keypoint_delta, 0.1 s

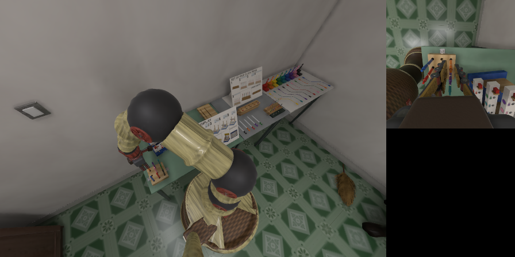R -307 815 276, -2 100 0, -57 -1 82, 20. Camera 969, 0 82 57, 100 0 0

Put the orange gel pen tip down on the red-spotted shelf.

R501517502498499498498499498
